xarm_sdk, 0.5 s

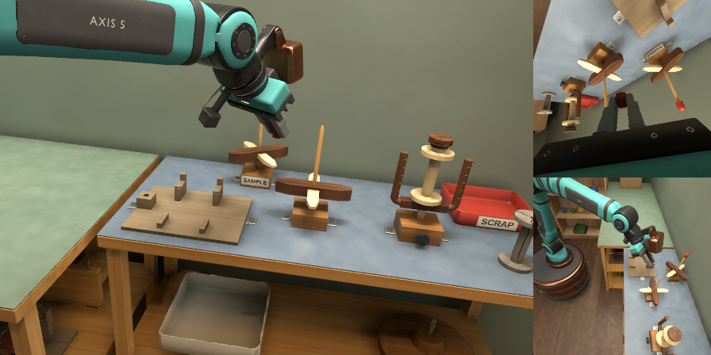R 628 -699 202, 42 -53 -74, 79 62 0, 17. Camera -91 -510 453, 88 -22 -43, -20 -98 8
arm.set_servo_cartesian([627.8, -698.9, 201.5, 179.9, 42.4, 128.1])
arm.set_gripper_position(129)

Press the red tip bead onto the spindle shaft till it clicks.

arm.set_servo_cartesian([616.7, -762.6, 241.0, 179.9, 42.7, 126.1])
arm.set_gripper_position(0)
